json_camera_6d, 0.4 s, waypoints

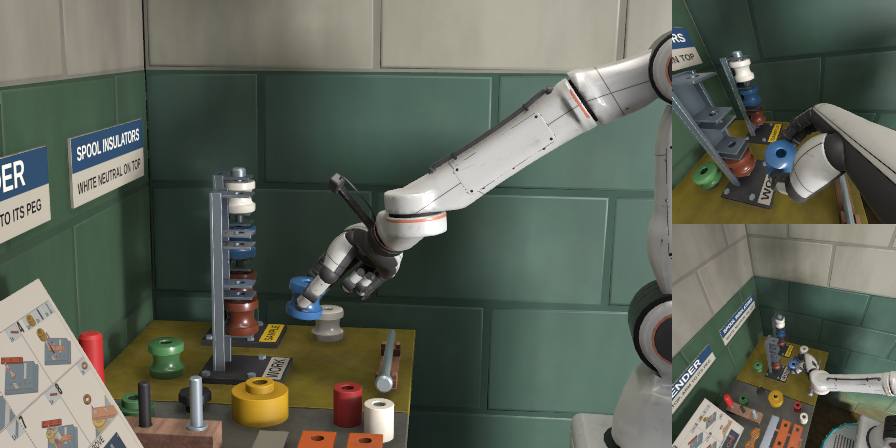R -45 116 1564, -66 70 29, 18 -23 96, 44, tips 21 35 176, 33 102 178, 9 100 178, -15 61 79, -31 59 72. Base. Camera 570, 0 -98 -20
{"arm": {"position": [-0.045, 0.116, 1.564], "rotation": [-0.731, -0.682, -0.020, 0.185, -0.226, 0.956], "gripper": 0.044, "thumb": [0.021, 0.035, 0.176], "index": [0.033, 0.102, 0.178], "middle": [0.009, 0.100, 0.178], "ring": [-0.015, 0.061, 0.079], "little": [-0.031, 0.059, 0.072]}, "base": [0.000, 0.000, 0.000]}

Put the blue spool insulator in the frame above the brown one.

{"arm": {"position": [-0.072, 0.064, 1.573], "rotation": [-0.647, -0.760, -0.060, 0.186, -0.234, 0.954], "gripper": 0.030, "thumb": [0.023, 0.056, 0.171], "index": [0.032, 0.089, 0.176], "middle": [0.008, 0.090, 0.175], "ring": [-0.015, 0.061, 0.079], "little": [-0.030, 0.059, 0.073]}, "base": [0.000, 0.000, 0.000]}
